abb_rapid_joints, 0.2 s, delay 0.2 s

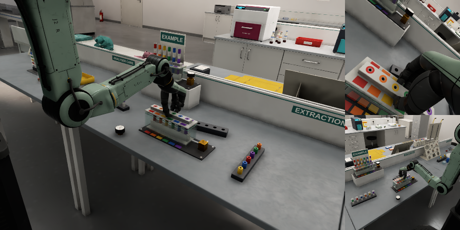R joints -10 -3 106 1 -66 -2, 550 103 121, 0 0 -100, 98 19 0, 24, tips 19 36 148, 30 79 149, 8 79 149, -13 51 67. Torso joints 825. Base. Camera -93 -591 587, 61 65 -45, 75 -66 5
MoveAbsJ [-9.6,-2.9,106.0,1.1,-66.2,-1.7], vmax, fine, tool0;
g_MoveTo 24.0;
Set_thumb [19.5,35.7,148.0];
Set_index [30.4,78.9,149.2];
Set_middle [7.6,78.9,149.2];
Set_ring [-13.3,50.9,67.2];
Set_torso [824.5];
Set_base [0.0,0.0,0.0];

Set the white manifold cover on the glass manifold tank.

MoveAbsJ [-9.6,-2.9,104.6,1.1,-64.8,-1.7], vmax, fine, tool0;
g_MoveTo 9.5;
Set_thumb [20.6,50.2,143.7];
Set_index [29.5,71.2,147.2];
Set_middle [8.1,72.8,146.5];
Set_ring [-13.3,50.9,67.1];
